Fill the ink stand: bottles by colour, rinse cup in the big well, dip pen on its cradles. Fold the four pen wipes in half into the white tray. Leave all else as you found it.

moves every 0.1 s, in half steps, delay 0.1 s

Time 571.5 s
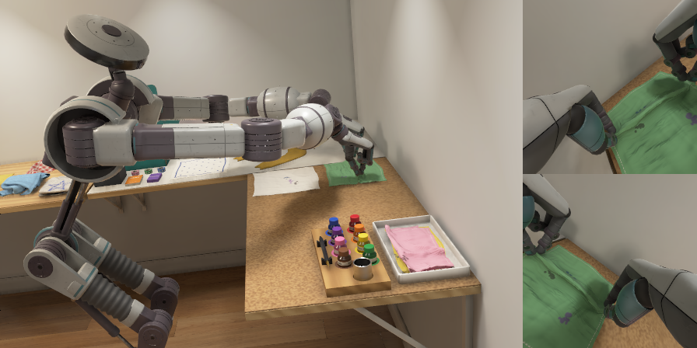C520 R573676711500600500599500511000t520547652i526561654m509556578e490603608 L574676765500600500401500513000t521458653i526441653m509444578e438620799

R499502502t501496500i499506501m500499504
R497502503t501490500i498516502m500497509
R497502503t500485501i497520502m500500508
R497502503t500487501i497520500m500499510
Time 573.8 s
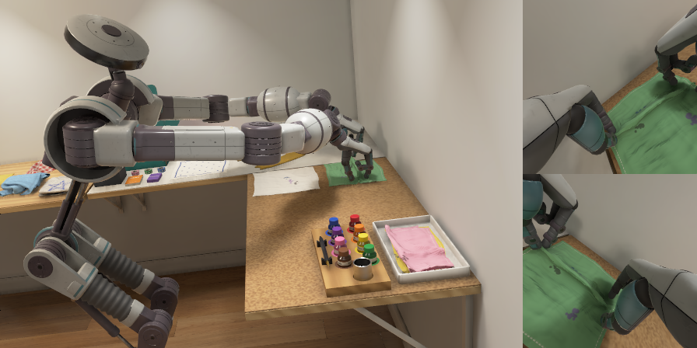C520 R572681712500600500599500511019t521531653i522587655m509554593e489606610 L574676765500600500401500513000t521458653i526441653m509444578e439620799

R500506500
R500508500
R500508500
R500508500
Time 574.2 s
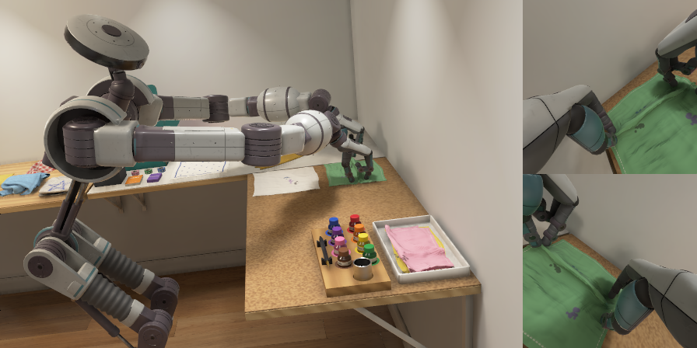C520 R572683712500600500599500511019t521531653i522587655m509554593e489607610 L574676765500600500401500513000t521458653i526441653m509444578e439620799

R500508500i500499500
Rt501500500
Ri500498500
hold
R498510499
Ri500498499
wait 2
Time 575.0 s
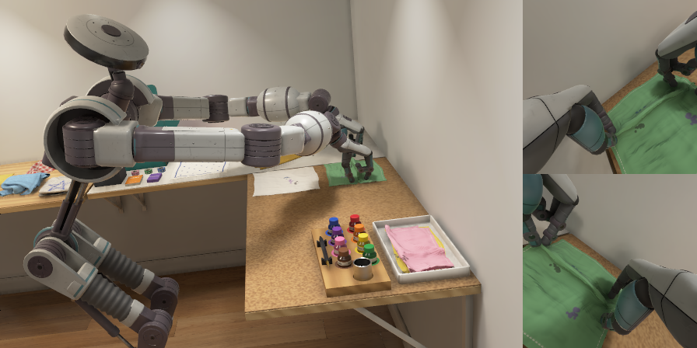C520 R572683712500600501599500511018t521531653i523585654m509554593e489608610 L574676765500600500401500513000t521458653i526441653m509444578e439620799

Rt501501500
R500508500t500504500i500497500
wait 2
Rt500501500i500496500
hold
Ri501496500
